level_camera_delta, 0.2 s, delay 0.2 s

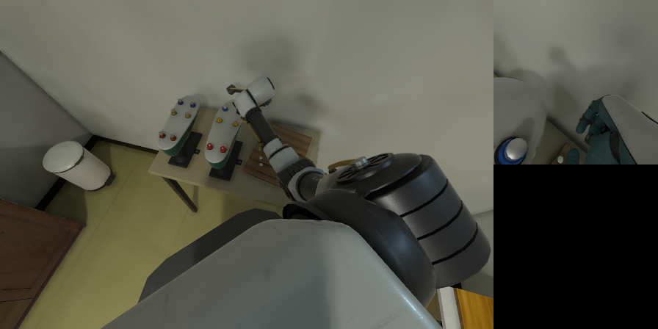R 45 634 612, 0 100 0, 14 0 99, 11, tips 17 28 106, 17 65 107, 7 43 74, -10 40 66, -22 39 60. Base. Head -33 61. Camera 785, 0 88 48, 100 0 0

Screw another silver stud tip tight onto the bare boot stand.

R540593508500477500500t500500500i500500500m500500500r499500500l500500500 B500500500
